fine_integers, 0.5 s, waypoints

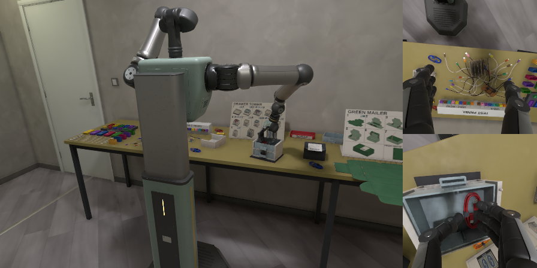R 513 -360 97, 9 28 -96, 28 91 30, 25, tips 0 -22 145, 23 21 147, 0 20 147, -23 20 146. L 403 328 337, 0 1 -100, 0 100 1, 126, tips 0 76 145, 23 -74 147, 0 -74 147, -23 -74 147. Base. Camera -979 -530 659, 88 36 -32, 36 -93 -4
51342,-36035,9716,4525,30234,4562,2464,0,-2203,14453,2303,2089,14656,0,2031,14651,-2303,2015,14632,40260,32797,33679,-63,31380,105,12610,0,7571,14487,2303,-7408,14653,0,-7408,14653,-2303,-7408,14653,0,0,0

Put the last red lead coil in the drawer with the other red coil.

50832,-35044,13269,4645,30993,638,2436,0,-2186,14456,2303,2066,14660,0,2063,14658,-2303,2003,14637,40278,32861,33658,-64,31379,81,12610,0,7571,14487,2303,-7408,14653,0,-7408,14653,-2303,-7408,14653,1,-10,2
